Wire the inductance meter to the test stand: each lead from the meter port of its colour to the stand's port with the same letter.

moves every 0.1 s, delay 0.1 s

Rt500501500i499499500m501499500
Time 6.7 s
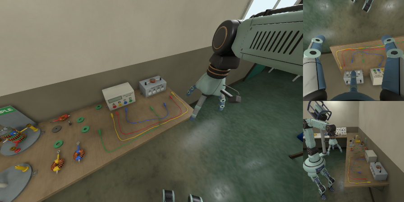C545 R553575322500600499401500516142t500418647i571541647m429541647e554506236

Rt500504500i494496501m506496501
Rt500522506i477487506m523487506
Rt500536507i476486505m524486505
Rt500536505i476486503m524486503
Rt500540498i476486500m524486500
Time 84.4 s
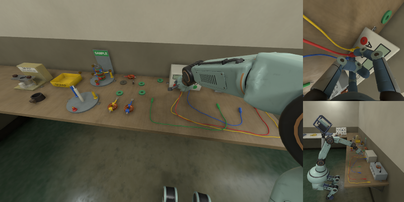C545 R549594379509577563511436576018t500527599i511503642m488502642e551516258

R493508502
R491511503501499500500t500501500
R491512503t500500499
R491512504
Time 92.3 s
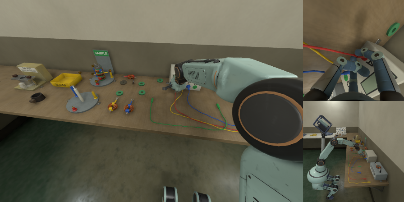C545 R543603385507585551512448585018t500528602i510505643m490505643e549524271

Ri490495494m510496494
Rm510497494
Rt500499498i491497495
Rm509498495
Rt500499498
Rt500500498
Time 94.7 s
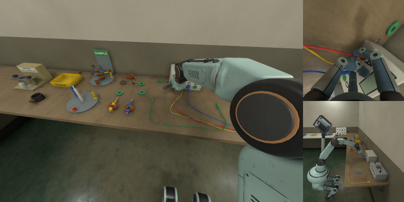C545 R543603386507585552512448585015t500528599i509502642m491502642e549525272

Ri505503500m495503500
hold
R500500499i505502499m495502499
Ri505503500m495503500
Rt500500501i507506503m493506503
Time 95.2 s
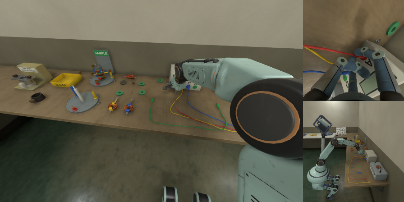C545 R543603386507585551512448585021t500528598i513504642m487504641e549525272

Rt500500502i504505504m496505504
Ri501503502m499503502
Ri500502502m501501502
Rt500500498i500501502m500501502
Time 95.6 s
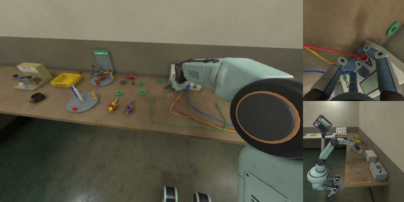C545 R543603386507585551512448585030t500528600i518510645m482509645e549524272

Rt500499498
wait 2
R498489497
R495478492t500501501
R486471484
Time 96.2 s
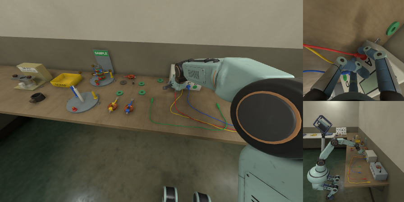C545 R542600385507585552512448585030t500527598i518510647m482510646e549523269

R476472478501500499500t500501501
R466480473502500499500t500501502
R458489471504500499500
R454497471505500499500t500500503
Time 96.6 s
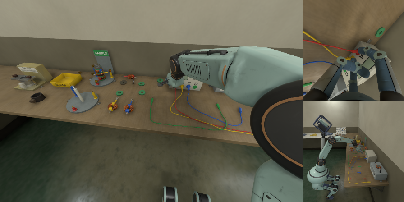C545 R531590375508584554511445583031t500528600i518510647m482510646e546516259

R453502473506500500500
R454508475505500500500t500500501
R458511477504500499500
R466515483503500500500
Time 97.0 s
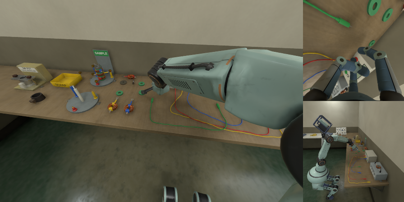C545 R511591364510579561510438578031t500528603i518510647m482510646e543514254

R474518487503500500500
R485518492
R493515496
R497509499
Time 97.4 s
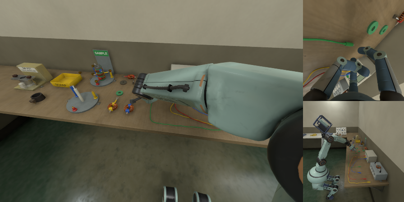C545 R501598360510576564510435576031t500528602i518510647m482510646e540515255

hold
hold
hold
R503507503
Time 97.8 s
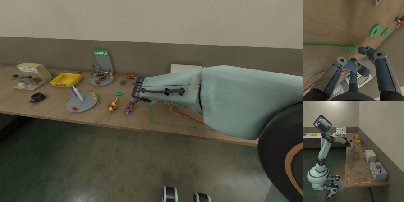C545 R501599360510576564510435576031t500528603i518510647m482510646e540515256

R506514505
R505517504500501500500
R503516502
R501513501
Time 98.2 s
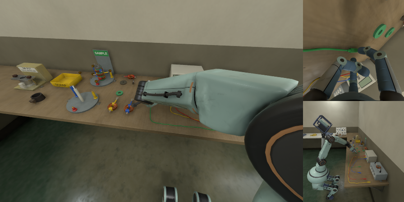C545 R503606361511576564511435576031t500528602i518510647m482510646e539516258

R500510500
hold
R500502500
hold
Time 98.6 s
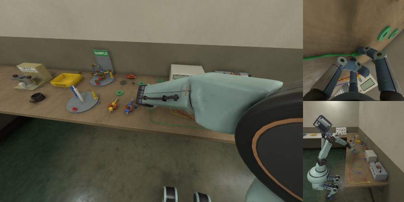C545 R503608361511576564511435576031t500528602i518510647m482510646e538517259

hold
Ri493496500m506497501
Ri487492493m513493493
Ri496497498m513493493
Ri491495498m513492493
Ri487493492m513494492
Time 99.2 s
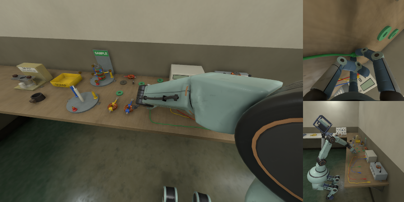C545 R503608361511576564511435575021t500528603i513507645m489505643e538517259

Rm514496492
Ri487494491
Rt500499497i489497493
hold
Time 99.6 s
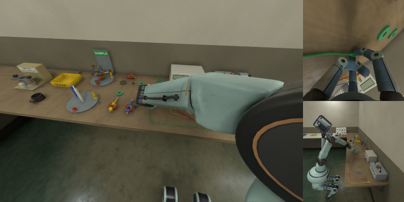C545 R503608361511576564511435575019t500528602i512504644m490503643e538517259

hold
hold
R503490500
R509479500
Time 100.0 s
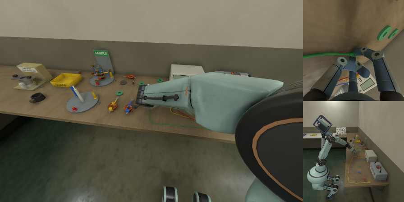C545 R503607361511576564510435576018t500527600i513504643m490502642e539517259

R522472500
R535472500
R545477501
R550483501
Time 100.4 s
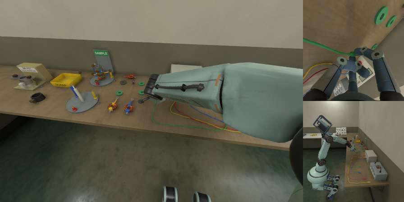C545 R517596361510576564511435576018t500527600i513503643m490502642e546512251

R554487502
R554491503500500500500
R555494505
R554497507
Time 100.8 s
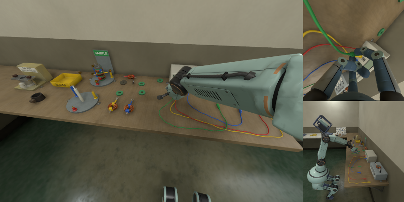C545 R540591362509577564511436576018t500527600i513503643m490502642e552509245

R554500509
R554503510
R550506513
R544509515
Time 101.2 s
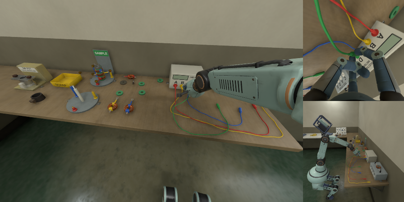C545 R563593366509577563511436576018t500527600i513503643m490502642e554510247

R536511518
R525512518
R515511516
R508509513
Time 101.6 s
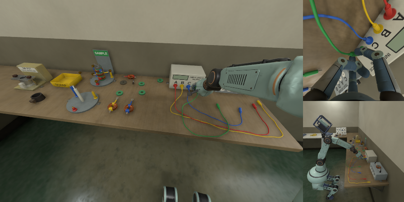C545 R575597374509577563511436576018t500527600i513503643m490502642e557514256

R503505507
hold
hold
hold
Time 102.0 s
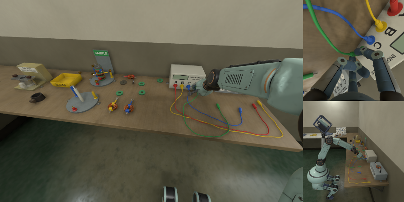C545 R575599376509577563511436576018t500527600i513503643m490502642e557515258

R500503502501499500500t500501503
R501507504502498499500
R502509506502497499500
R502507506
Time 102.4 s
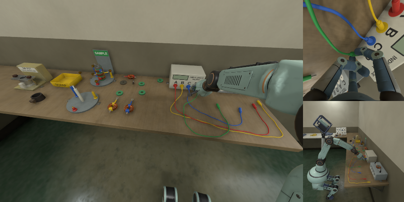C545 R576601377508575565508434575018t500528603i513503643m490502642e558516259

R501504506501498500500t500500499
R500502505t500500498
R500501505
R500501506
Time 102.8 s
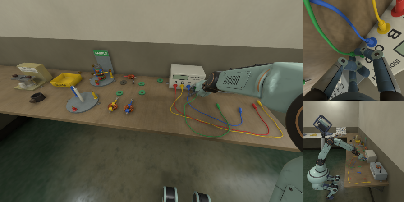C545 R576602380507575566507434575019t500528601i513503643m490502642e558518262

R501500507
R501500507
R501499507
R500500505
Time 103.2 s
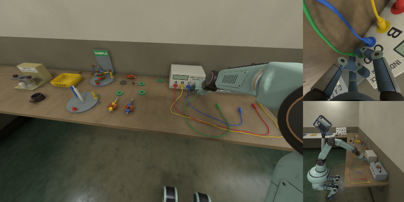C545 R576602383507575566507434575018t500528601i513503643m490501642e559519264

R500499503
hold
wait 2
R500500502
hold
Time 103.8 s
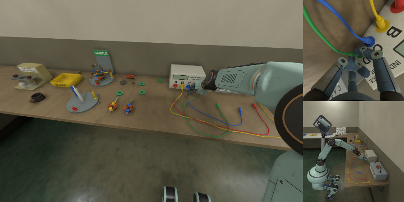C545 R577602383507575566507434575018t500528601i513502642m490500641e559520264

hold
hold
Rt500500502i481495490m519495487
Ri481495488
hold
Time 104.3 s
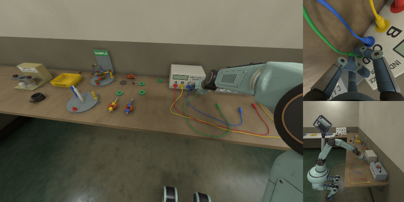C545 R577602383507575566507434575018t500528601i512501642m490499641e559520265

Ri482497489m520497487
Rt500500499i482498490m520498487
Rt500500498
hold
hold
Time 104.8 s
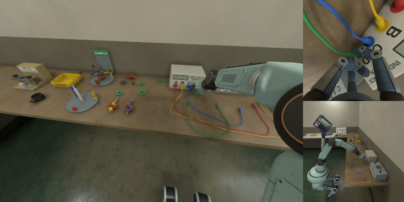C545 R576602384507575566507434575018t500528601i512499641m490497640e559520264

hold
R501500501
R501500502
R501500504
R501500505
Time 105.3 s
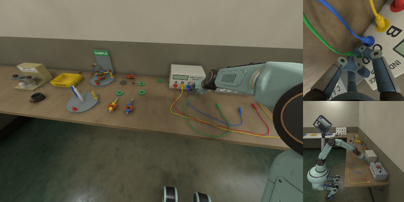C545 R577602384507575566507434575018t500528601i512498641m490496640e559520265

R501500506
R501500507
R501500506
R500501503
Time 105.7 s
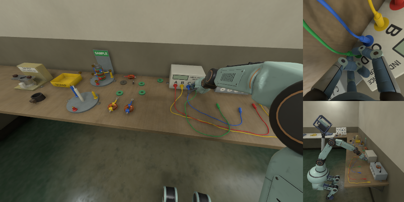C545 R577602386507575566507434575019t500528601i513497640m490494639e559521266

R500500499
R500501497
hold
hold
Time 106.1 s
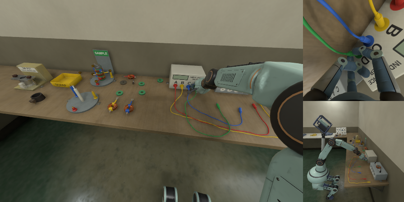C545 R577602385507575566507434575018t500528601i513498641m490496640e559520265

hold
hold
hold
Ri506504498m492505501
Ri508506499m491506499
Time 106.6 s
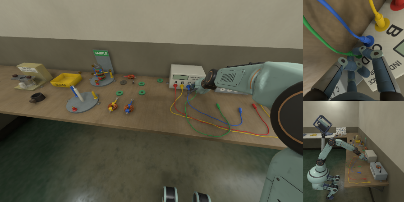C545 R577602385507575566507434575018t500528601i513499641m490496640e559520265

Ri508506498m492506499
Ri510508501m489508502
Rt500500501i504506504m494508505
Ri498504504m500506505
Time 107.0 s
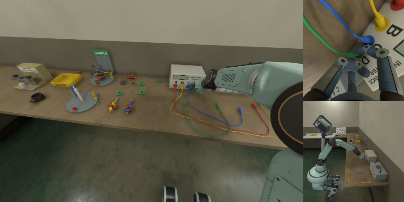C545 R577602385507575566507434575032t500528601i522506640m480504640e559520265

Rt500500502i494501504m503503504
Ri496501503m503502503
Ri498501503
hold
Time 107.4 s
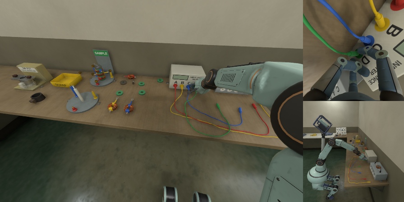C545 R577602385507575566507434575031t500528603i519510645m481510646e559520265

hold
hold
R498500495495501501500
R497501490490503502500
R497502488488503502500
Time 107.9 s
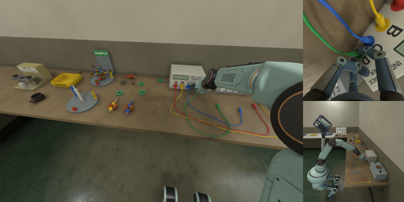C545 R576602383507578562508438578031t500528603i518510646m481510646e559520265

R498502489488503502500
R499501493492502501500
hold
hold
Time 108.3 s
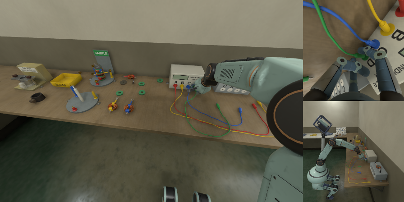C545 R576603379507586551512449585031t500528603i518510646m481510646e559521266

hold
Ri495498501m505498501
Ri490495495m510495495
Ri490494495m510495495
Ri490494495m510494495
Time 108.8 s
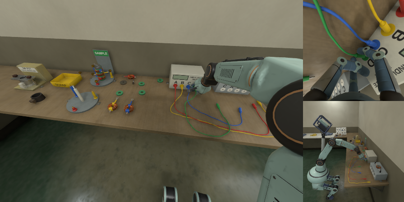C545 R576603379507586551512449585022t500528603i512507645m487507644e559521267

Ri490495494m510495494
Ri490496494m510495494
Rm509497494
Rt500499498
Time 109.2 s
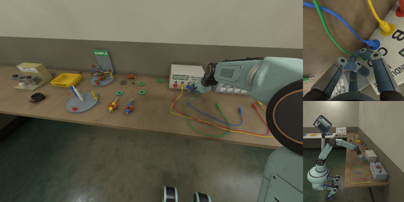C545 R576603379507586551512449585015t500528602i509504642m491504642e559521267

hold
hold
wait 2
R500500504
R501499509
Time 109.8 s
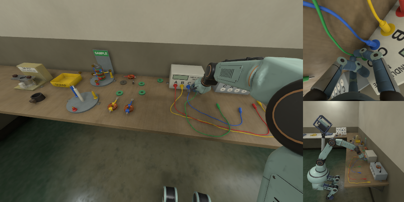C545 R576603380507586551512449585014t500527601i509502641m491502641e559522267

R502499512
R502499514
R502499516t500501500i494504499m506504499
R502500517t500500498i496508501m505508501
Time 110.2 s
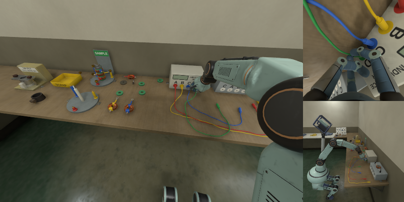C545 R576602384507586550512450585018t500527601i508493638m491493637e559524271

R503500519i493507500m507508500
R502500518
R502501516t500500499
R502502512
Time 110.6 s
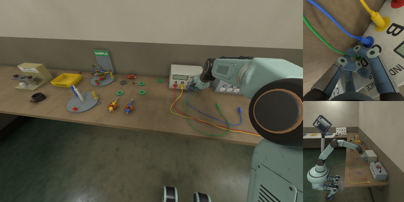C545 R577602388507587549512450586026t500527599i508485634m491485634e560527274

R501502505
R500503498
R499503492
R498503490
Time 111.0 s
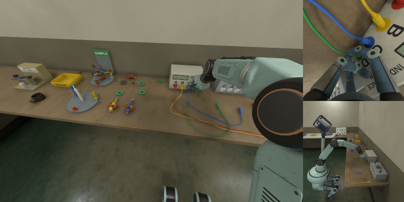C545 R576602384507586550512449585017t500528598i508493638m491493638e559524271

R499502493t500500502i492505499m508506499
Rt500500499i492500496m509501496
R500501500t500499499i492499496
Ri492500497m509500496
Ri506503501m494503501
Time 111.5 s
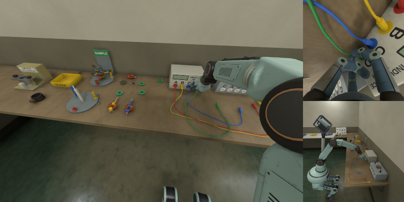C545 R576603382507586551512449585013t500527598i508499641m491499640e559523269

Ri505503500m495503500
Rt500501501
Ri505503500m495504500
Rt500501502i508507504m492508504
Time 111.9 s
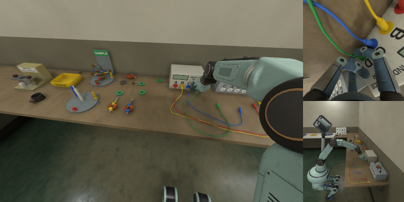C545 R576603382507586551512449585021t500527599i513502640m486502640e559523269

Rt500501502i505507504m496506504
Ri502505503m500504502
Rt500499498i500503502m502502502
Rt500499498i500502502m501501502
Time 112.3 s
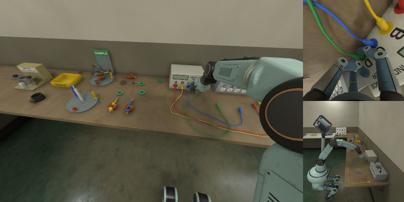C545 R576603382507586551512449585029t500528599i518509645m483509644e559523269

Rm500501502
Rm499501502
Ri500500501
hold
R500499500t500500501
R501490497t500501502
R503479493
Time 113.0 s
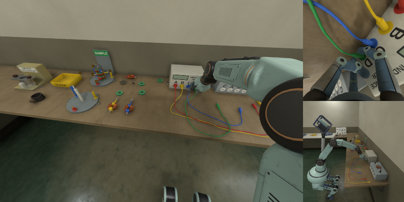C545 R576601382507586551512449585030t500527599i518510647m482510647e559522268

R509471485t500501502
R517469478500501500500t500501502
R526475471501503500500t500500502
R534482467502505500500
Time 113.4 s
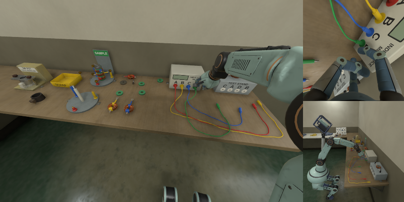C545 R583589373508585551514448584031t500529602i518510647m482510647e559516258

R538489466502507499500
R540495466502509499500
R541500467503510499500
R541503468503510498500
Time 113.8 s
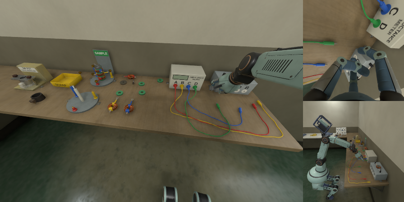C545 R600586358515583554523444580031t500528603i518510647m482510647e559511247

R542505468503511498500
R542508469503511498500
R539512472502509499500
R535515476501507499500
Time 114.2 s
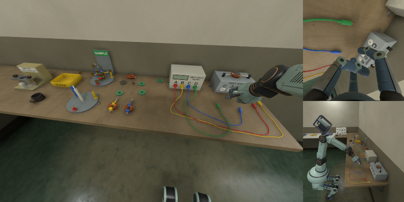C545 R618590345525580555534440573031t500528603i518510647m482510647e559509242

R529517481501505498500
R521519486501504499500
R513518491
R507515496
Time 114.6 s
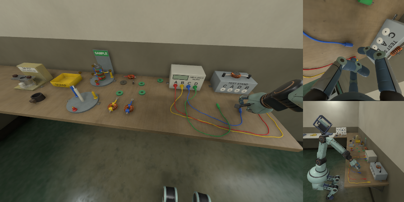C545 R627597338529579554537439570031t500528603i518510647m482510647e561509244

R502509499
hold
hold
hold
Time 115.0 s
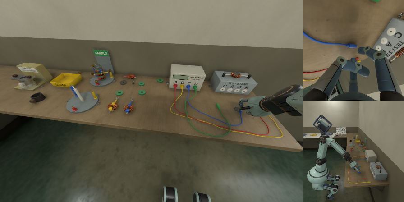C545 R628599338529579554537439570031t500528603i518510647m482510647e561510245

R500507502500499499500
R500515504500498500500
R501519504
R501517502500499500500
